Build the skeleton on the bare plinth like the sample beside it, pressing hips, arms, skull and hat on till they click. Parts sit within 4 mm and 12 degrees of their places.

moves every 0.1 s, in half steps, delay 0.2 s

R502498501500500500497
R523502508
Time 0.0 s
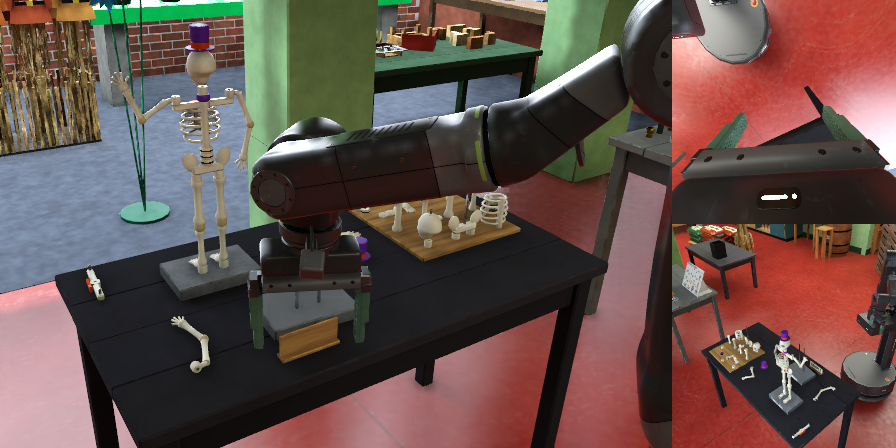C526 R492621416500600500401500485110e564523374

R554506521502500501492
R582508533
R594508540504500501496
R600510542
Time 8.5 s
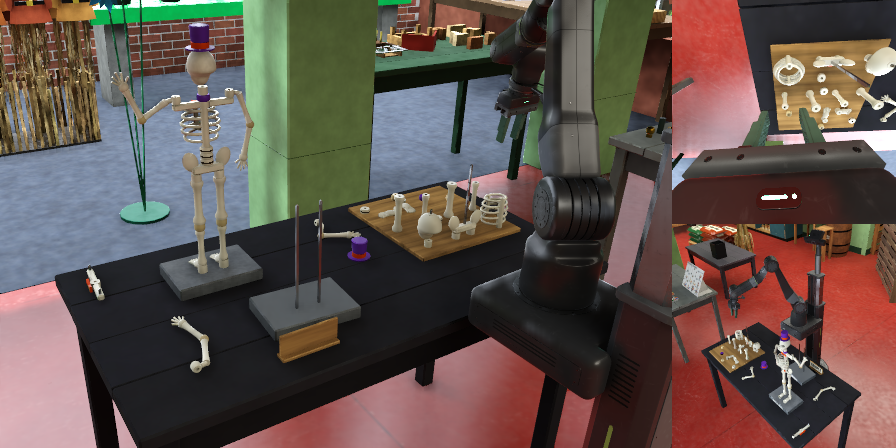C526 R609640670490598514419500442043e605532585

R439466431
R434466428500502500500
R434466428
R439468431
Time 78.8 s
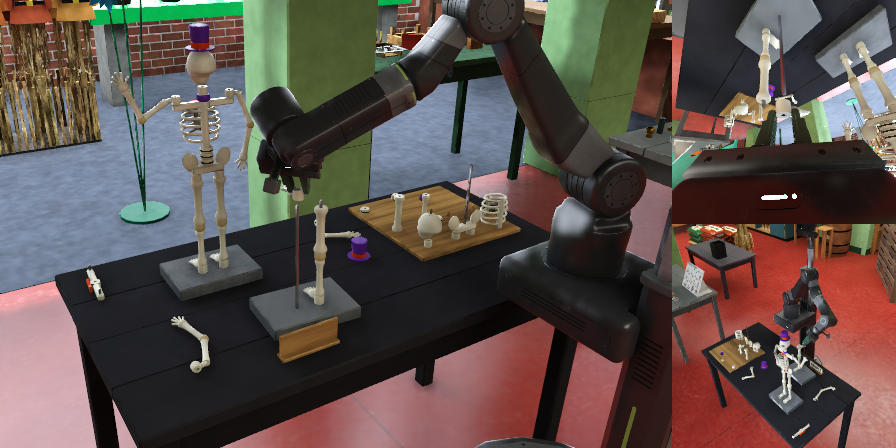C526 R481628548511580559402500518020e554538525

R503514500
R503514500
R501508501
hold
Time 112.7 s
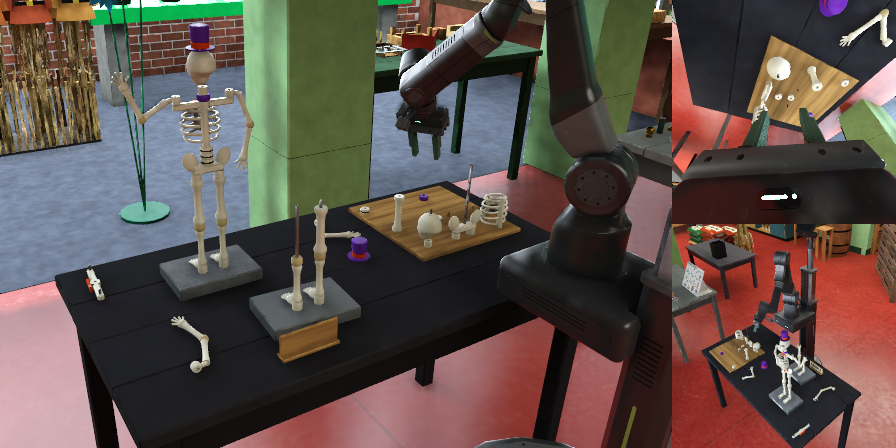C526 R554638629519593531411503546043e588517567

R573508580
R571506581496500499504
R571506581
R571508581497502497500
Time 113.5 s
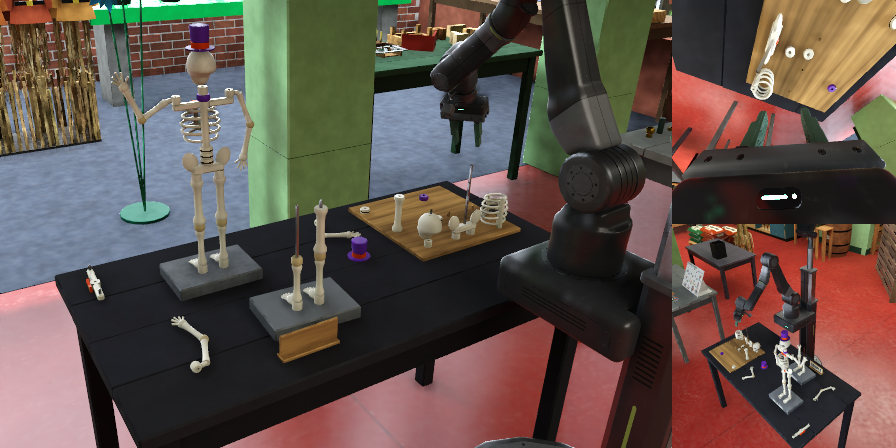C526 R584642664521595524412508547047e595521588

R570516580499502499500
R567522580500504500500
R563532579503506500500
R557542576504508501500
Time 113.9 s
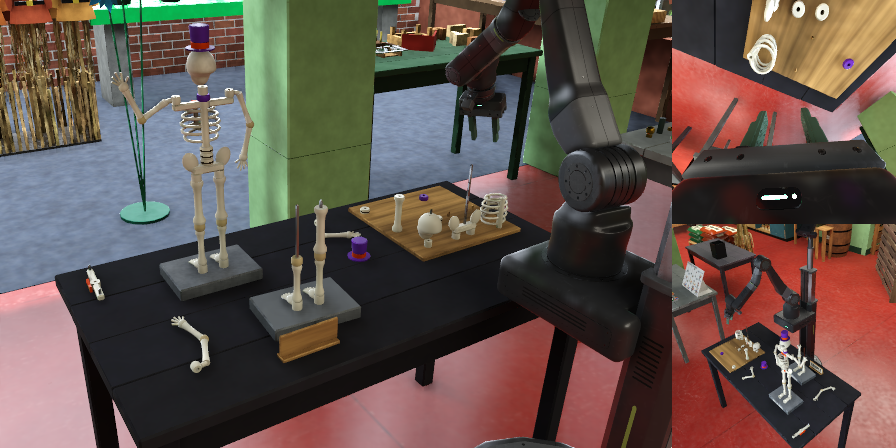C526 R599645682522595522412509547050e599527601

R546556570508510503500
R535564561511512506500
R522560543511512506500
R511546526510510504500
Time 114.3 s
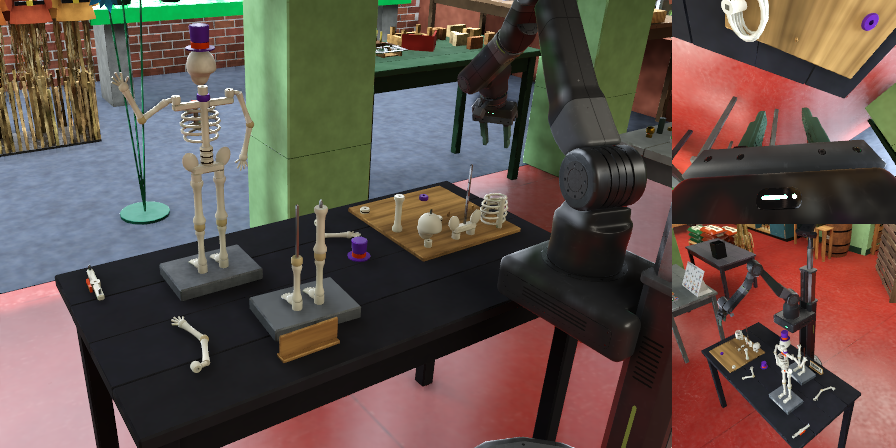C526 R610655698521595524416506554050e603536615

R503524511
hold
hold
hold
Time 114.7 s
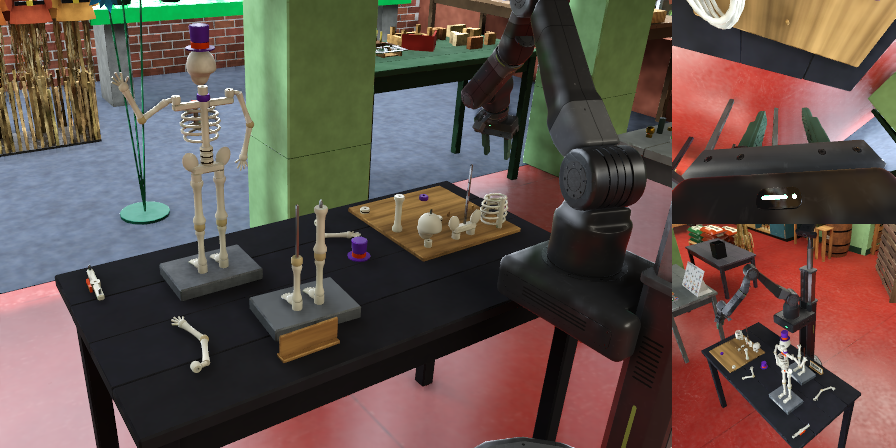C526 R613664704520594527419501558050e604543623

hold
hold
R499498496
R497498494
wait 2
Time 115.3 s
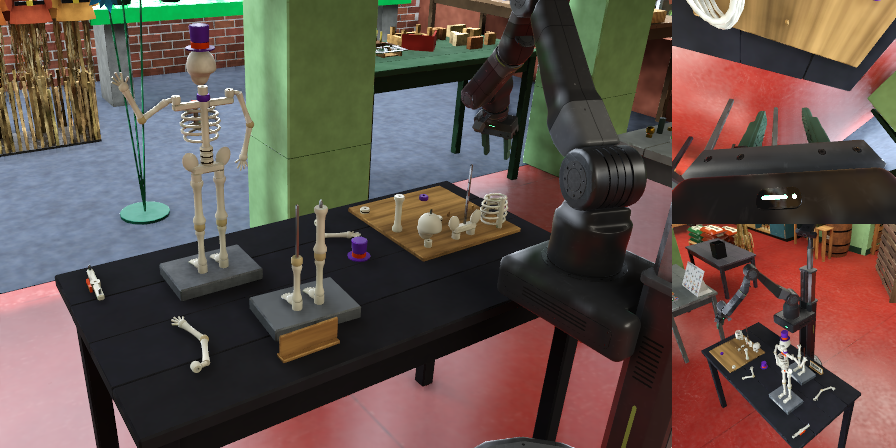C526 R613664704520594527419501558050e604543623

hold
B500502500
B500509500
B500519500
B499531500
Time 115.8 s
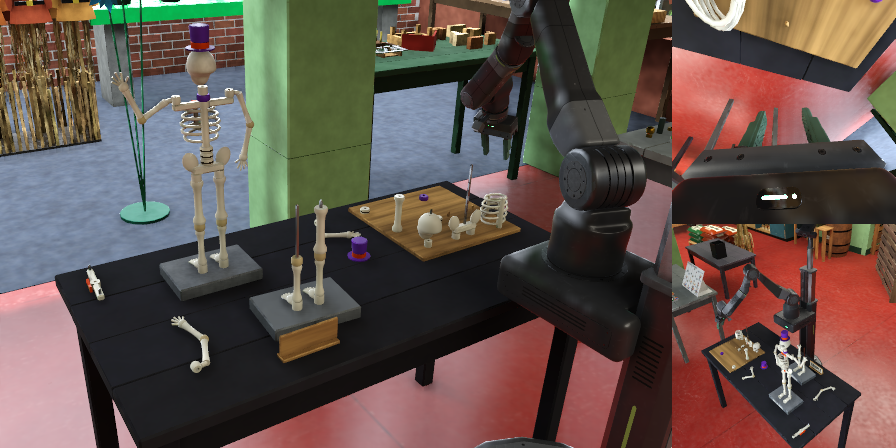C526 R612664703520594527419500558050e603543623

B499541499
B499549499
B499555499
B499561500
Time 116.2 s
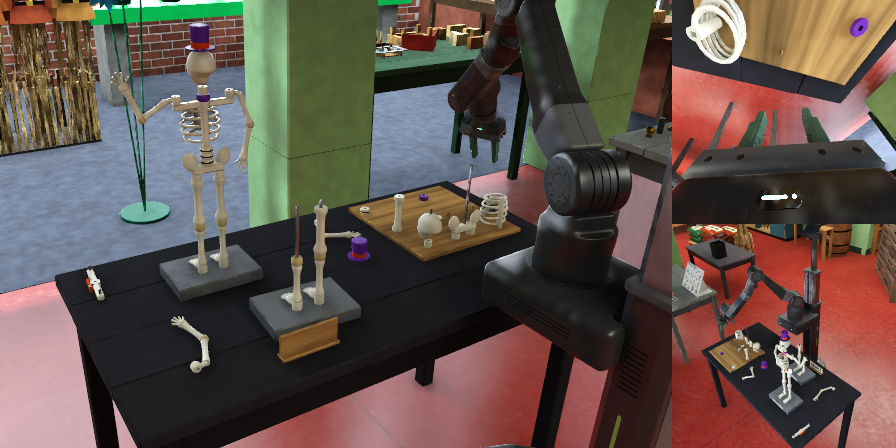C526 R601664695520594527419500558050e594543616

B499566499
B499568499
B499568499
B499567500
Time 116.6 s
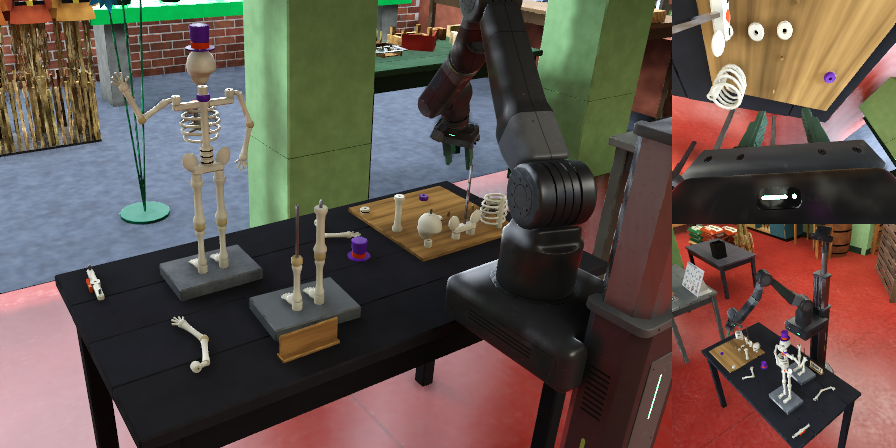C526 R579664679520594527419501559050e573543601

B499564500
B499559499
B499553499
B499545500
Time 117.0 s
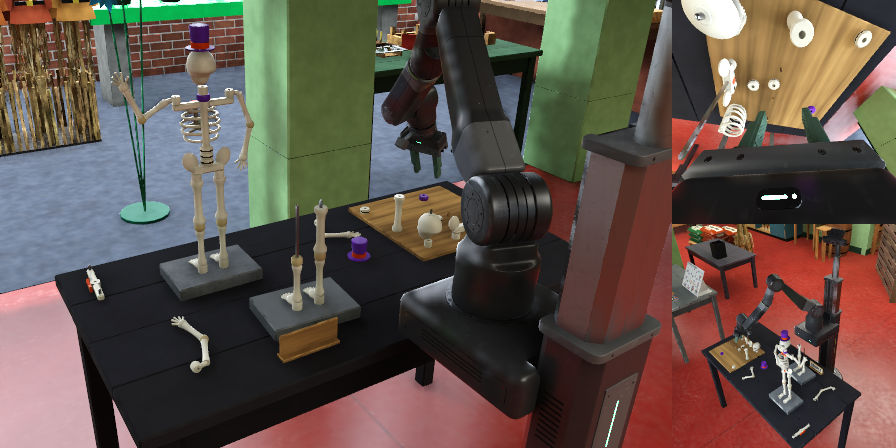C526 R556664663520594527419501559050e550543585

B499536500
B499526500
B500516500
hold
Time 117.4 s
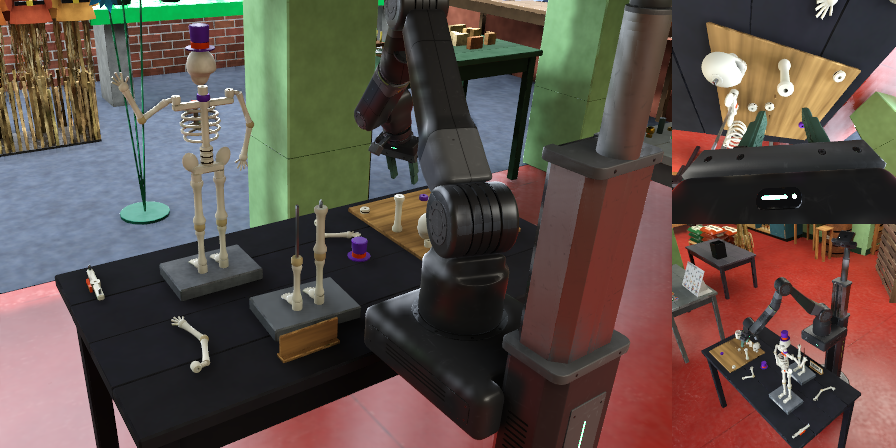C526 R542664652521594527419501559050e534543573

hold
hold
hold
hold
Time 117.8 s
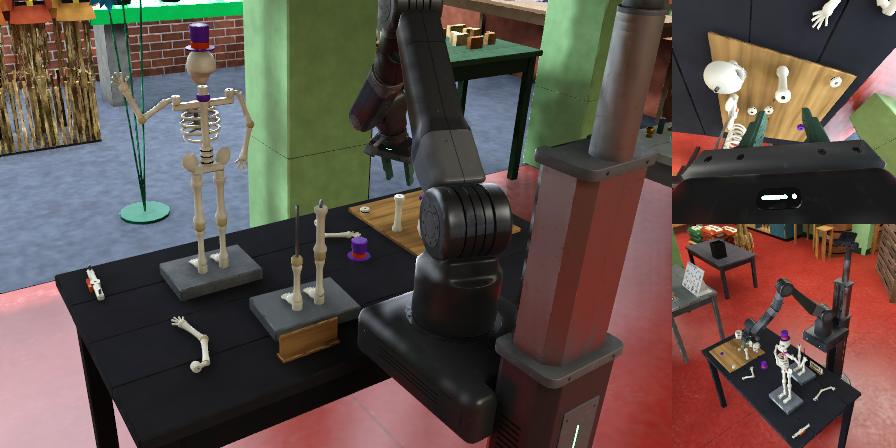C526 R540664651520594527419501559050e530543571

R501498501
R504498504
hold
R501498499
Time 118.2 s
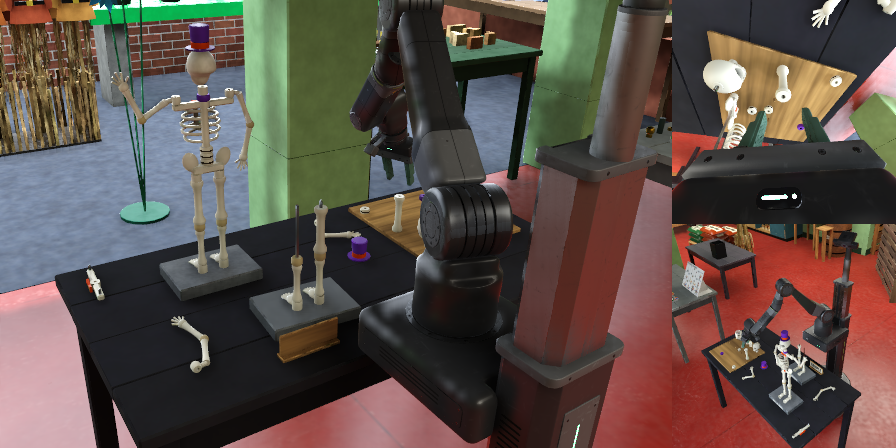C526 R540664652520594527419501559050e531543571

hold
hold
R500520500501502501500
R500544500
R500554500
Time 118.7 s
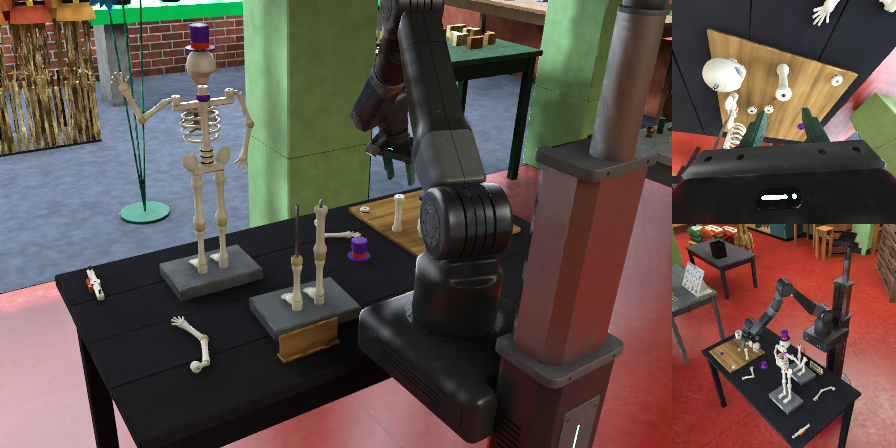C526 R541664652520594527419501559050e531543571

R499548499
R499540499
R500532497
R500520497
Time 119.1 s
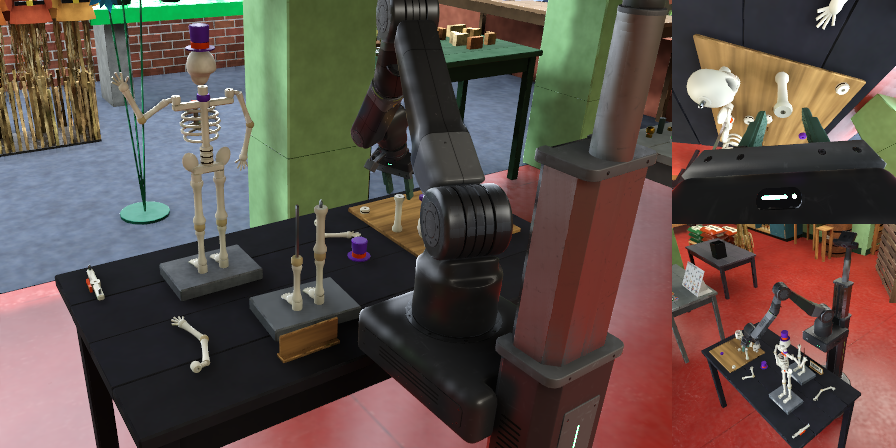C526 R541675652520594527420500560050e530549576

R500506497501500499500
hold
R500498497500500500460
R500498497500500500460
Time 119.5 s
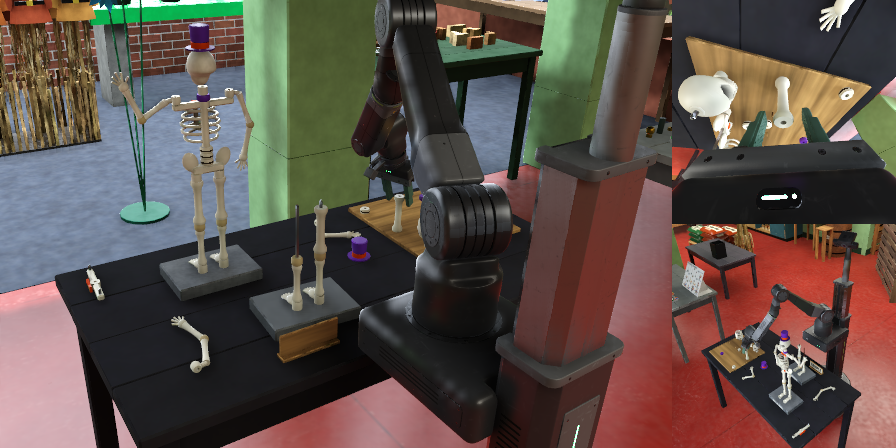C526 R541679652520594528420500560050e529552578

R500498497500500500460
R499498499500500500460
R499498499501500501475
hold
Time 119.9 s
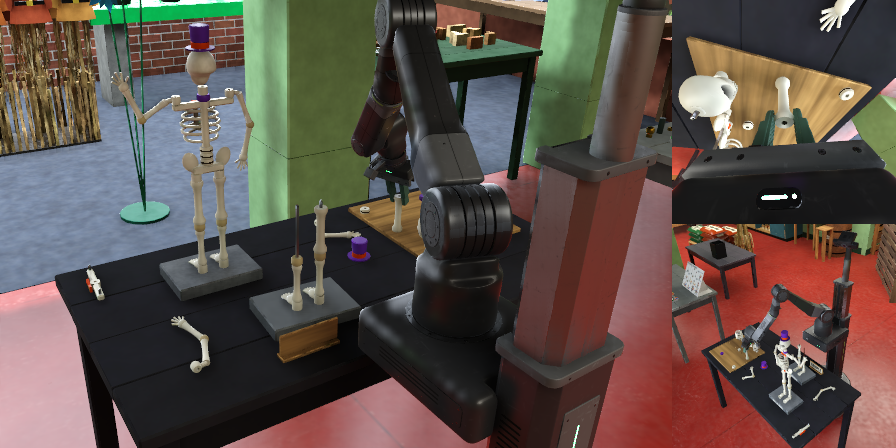C526 R541679652520594527420500560025e529552578

hold
hold
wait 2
R500470497
R499442496
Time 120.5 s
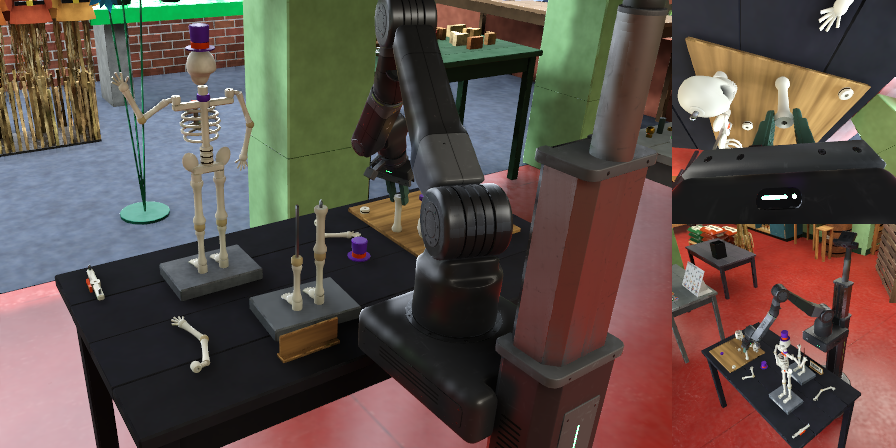C526 R541679652520594528420499560025e529552578

R493432484500498494500
R483438469500498489500
R469442446500498480500
R459444428500498475500
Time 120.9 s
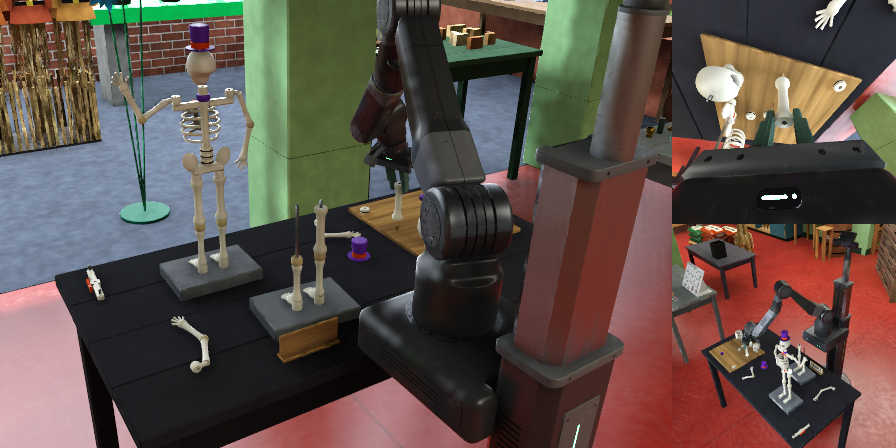C526 R540670651521594528419500559025e530546574

R454448419500498472500
R454448419500498475500
R452446420502500479500
R451444422504500484500
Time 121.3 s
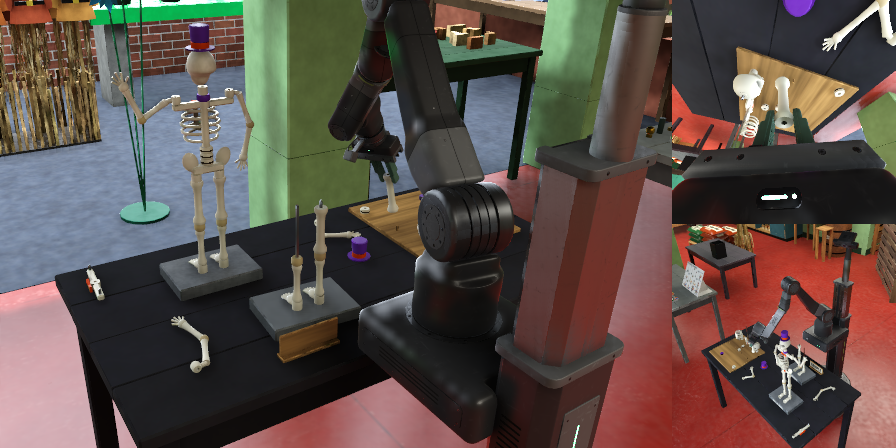C526 R531657636538588529420516558025e523537562

R450446423509502494500
R450444423511506503500
R450444423514508511500
R448444425515508518500
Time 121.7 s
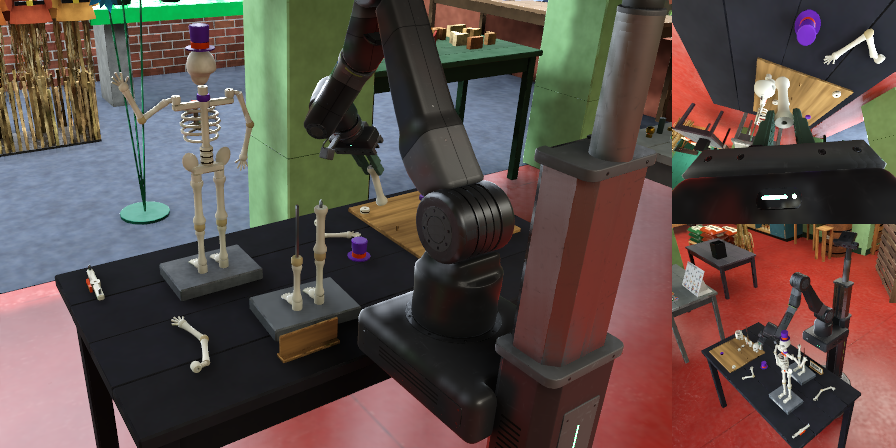C526 R520645619546583533422520559025e517529547

R450446423514508520500
R450448420510508518500
R450452418504506516500
R452454415499506513500
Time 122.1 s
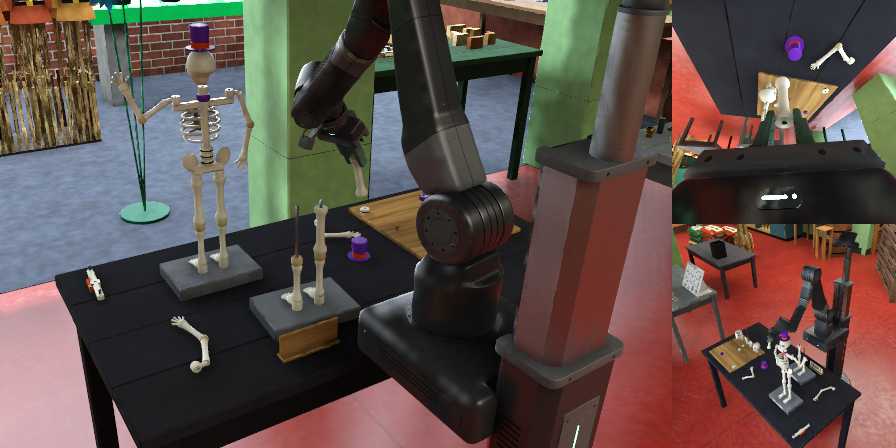C526 R509633603538584539424504565025e520519529

R452458412496506513500
R452460409494504511500
R454460408491504508500
R455460409490504507500
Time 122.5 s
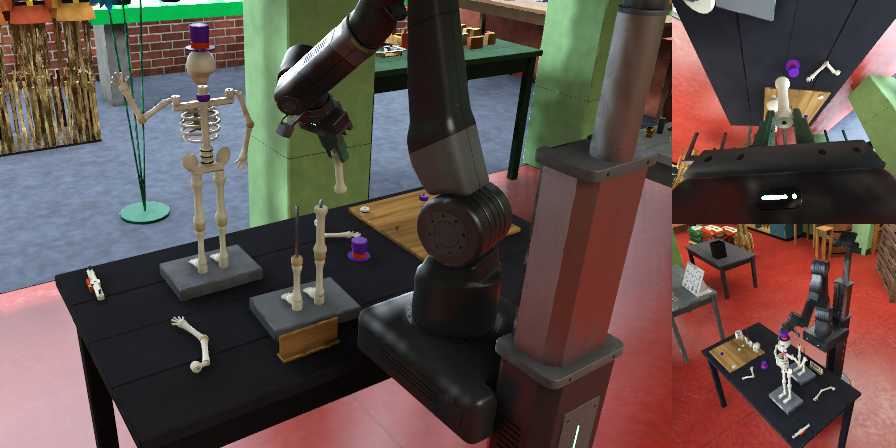C526 R500625587532587538426497568025e526513513

R454462408487504507500
R454462408487504507500
R455462412489504506500
R459468419489504506500
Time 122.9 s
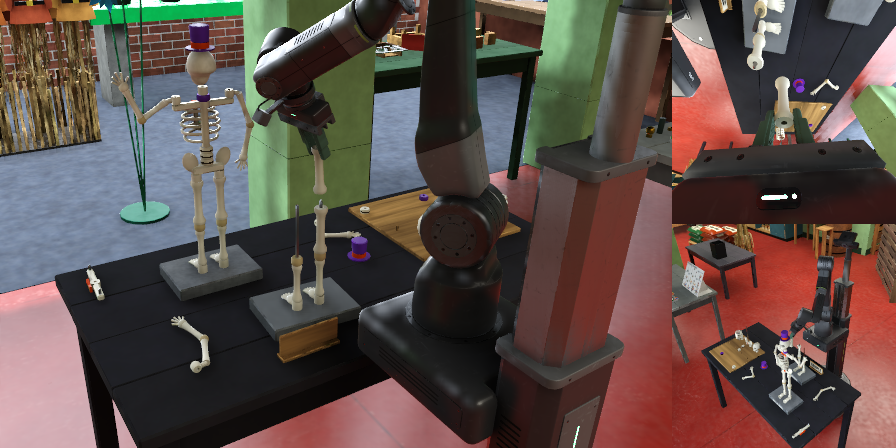C526 R489616565528591531429497570025e533510503

R468486436
R478502457494502503500
R487506479
hold
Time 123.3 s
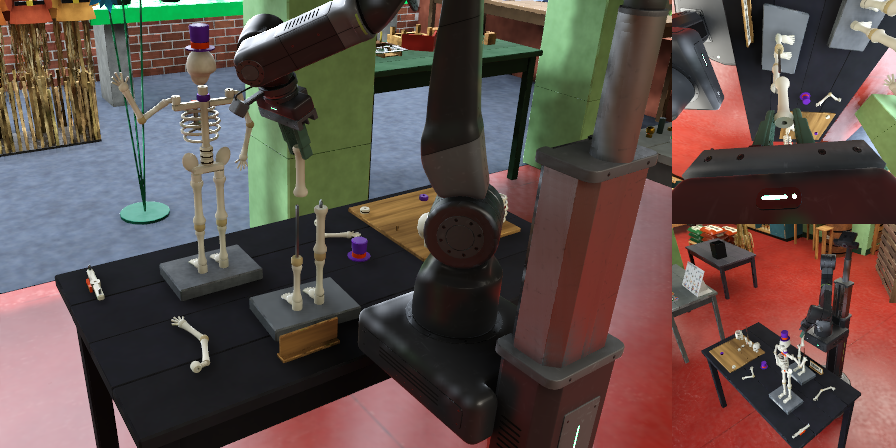C526 R481611549525593526430499572025e537510498

R501500501499500501500
R501500501
R501502501
R501510501
